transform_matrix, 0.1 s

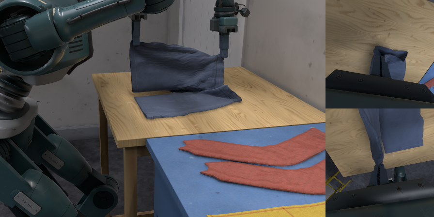R 283 101 976, -1 2 -100, 25 -97 -2, 3. L 572 190 921, 4 -9 -99, 24 -97 10, 2. Base. Camera 358 -1168 1212, 1 94 -34, 100 0 2
right matrix: 0.969 0.247 -0.011 0.283 0.247 -0.969 0.020 0.101 -0.005 -0.022 -1.000 0.976; gripper: 0.003
left matrix: 0.971 0.238 0.036 0.572 0.241 -0.966 -0.093 0.190 0.012 0.099 -0.995 0.921; gripper: 0.002
base: 0.000 0.000 0.000

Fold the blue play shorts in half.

right matrix: 0.969 0.247 -0.017 0.281 0.248 -0.968 0.037 0.113 -0.007 -0.040 -0.999 0.972
left matrix: 0.971 0.238 0.040 0.568 0.241 -0.962 -0.129 0.209 0.008 0.135 -0.991 0.914; gripper: 0.000
